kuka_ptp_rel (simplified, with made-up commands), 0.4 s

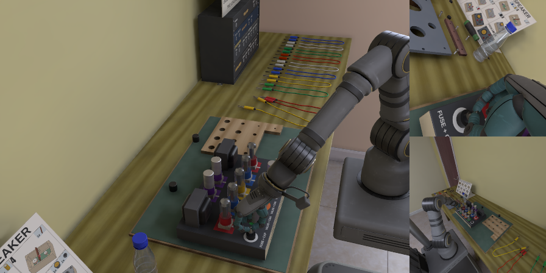R joints -48 12 5 115 -39 23 54, 362 349 73, 0 0 -100, 87 50 0, 0, tips 15 30 90, 16 45 92, 6 37 57. Torso joints 459. Base. Camera 194 988 781, 32 -77 -55, -94 -35 -5

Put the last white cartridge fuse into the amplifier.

GRIP(0.3)
